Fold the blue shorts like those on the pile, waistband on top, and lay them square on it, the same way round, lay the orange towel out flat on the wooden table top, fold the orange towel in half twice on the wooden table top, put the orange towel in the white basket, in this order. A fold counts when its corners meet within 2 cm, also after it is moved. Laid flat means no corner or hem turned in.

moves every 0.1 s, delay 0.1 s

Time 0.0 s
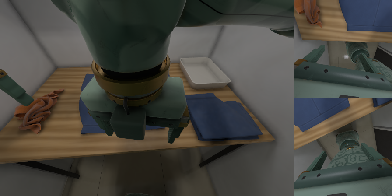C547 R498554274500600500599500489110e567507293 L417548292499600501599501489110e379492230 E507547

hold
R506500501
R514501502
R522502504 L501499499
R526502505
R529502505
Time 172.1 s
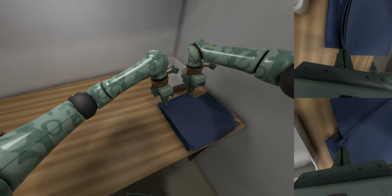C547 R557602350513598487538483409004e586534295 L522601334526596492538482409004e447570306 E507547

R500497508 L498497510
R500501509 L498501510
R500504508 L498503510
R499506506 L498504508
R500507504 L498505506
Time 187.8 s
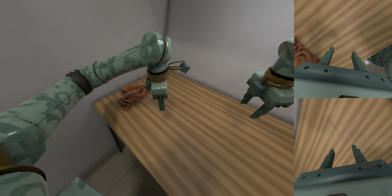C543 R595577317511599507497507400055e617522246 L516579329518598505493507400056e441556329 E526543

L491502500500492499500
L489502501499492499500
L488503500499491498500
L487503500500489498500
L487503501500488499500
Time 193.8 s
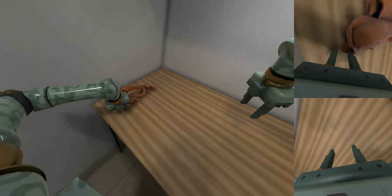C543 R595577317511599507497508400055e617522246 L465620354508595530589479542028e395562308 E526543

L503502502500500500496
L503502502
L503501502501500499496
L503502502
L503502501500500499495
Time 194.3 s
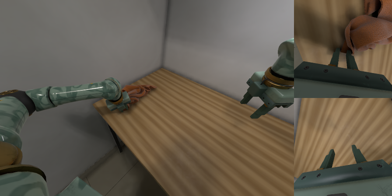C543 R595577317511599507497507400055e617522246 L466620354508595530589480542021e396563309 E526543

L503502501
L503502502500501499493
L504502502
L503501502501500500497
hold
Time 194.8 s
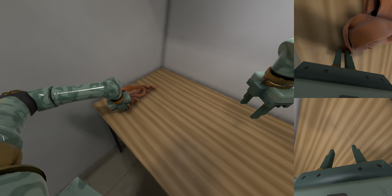C543 R595577317511599507497507400055e617522246 L467620355508595530589480541011e397563310 E526543

L502501501501500500497
L503501501
L502500501500500499507
L501499501
L500499500500500500495
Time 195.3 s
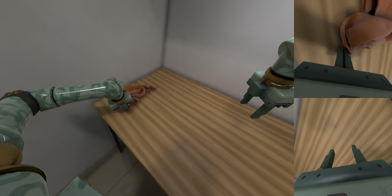C543 R595577317511599507497507400055e617522246 L468620355508595530589479541004e398564310 E526543

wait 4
L499499500
hold
hold
hold
L498498498500500500510
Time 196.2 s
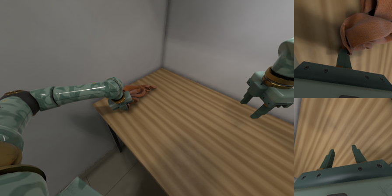C543 R595577317511599507497507400055e617522246 L468620356508595530589479541000e398564310 E526543

L497496497500500500518
L496496497
L495496498500500500510
L494497498
L495497497500500500504
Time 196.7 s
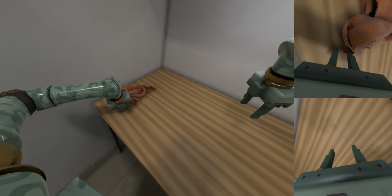C543 R595577317510599507497507400055e617522246 L467619355508595530589479541028e396562309 E526543

L496498497
hold
L499499499
hold
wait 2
L500500502499500501500
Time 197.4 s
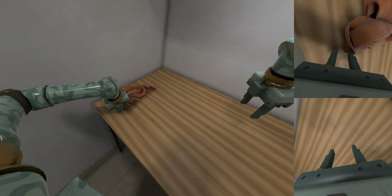C543 R595577317511599507497507400055e617522246 L465618354508595530589479541032e394561308 E526543

L501500504497500501500
L502501504496500501500
L503501504496501502500
L503501504495501502500
L503502504494501502500
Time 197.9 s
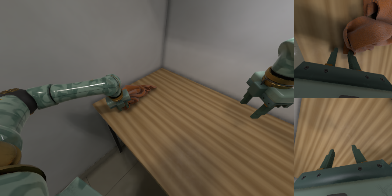C543 R595577317511599507497507400055e617522246 L466618355506597525589483542032e397562310 E526543

L503503503495500502500
L503504501497500502500
L502504500498500501500
L501505501
L501503500
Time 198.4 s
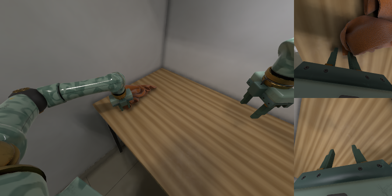C543 R595577317511599507497507400055e617522246 L467620357504598517590489542032e402564313 E526543

hold
hold
L501503500500500500497
L502502501
L503502501501500499496
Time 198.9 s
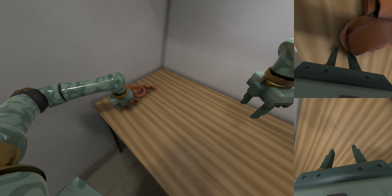C543 R595577317511599507497507400055e617522246 L467621357503599517590490542032e402564314 E526543

L503502502501500499494
hold
L502502501501500499497
L503502501
L503501501500500499494
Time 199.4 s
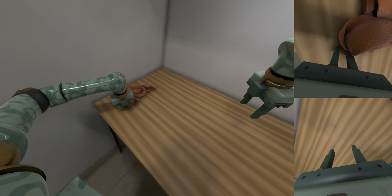C543 R595577317511599507497507400055e617522246 L468621357503599517590490542022e403564314 E526543

hold
L502501501500500500497
L501501501
L501501501500500500497
L502501501
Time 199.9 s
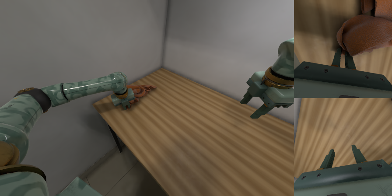C543 R595577317511599507497507400055e617522246 L469621358503599517590490542014e404565314 E526543

L501501500500500500497
L501501500
L501501500500500500497
L501501500
L500501501
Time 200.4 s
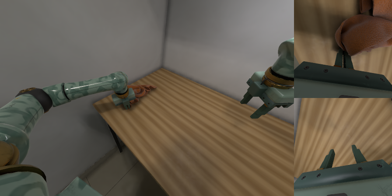C543 R595577317511599507497507400055e617522246 L470620358504599517590489542004e405565315 E526543

L501501501
hold
hold
hold
L500500500
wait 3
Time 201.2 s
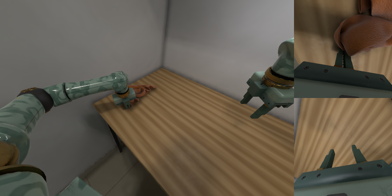C543 R595577317511599507497507400055e617522246 L471620359504599517590490542004e405565315 E526543

L500499499
hold
L500500500
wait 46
L500494499500502500500
L501488498500504500500
L502485498501504501500
L503484498500504501500
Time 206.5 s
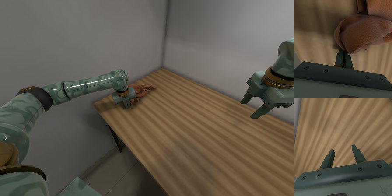C543 R595577317511599507497507400055e617522246 L471617358504599517592490539004e405564315 E526543

L503483498500505500500
L503482498500505500500
L503482497500505501500
L504482497500506501500
L505483497500507501500
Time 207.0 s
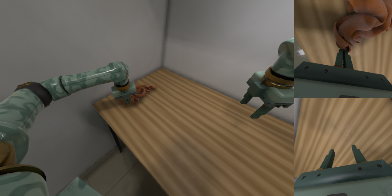C543 R595577317511599507497507400055e617522246 L473608357504599516595491530004e406560317 E526543

L505484497500509500500
L506484497500511500500
L506483496500512500500
L507483496500513500500
L508484496500514500500
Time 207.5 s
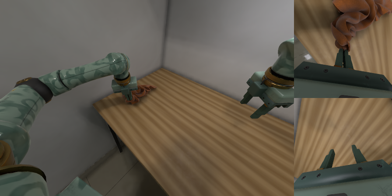C543 R595577317511599507497507400055e617522246 L476599356507599515599491511004e407557319 E526543

L509484496500514500500
L509484495500514500500e508499504
L509484495500514500500
L510485495500515500500
L511485495500515500500
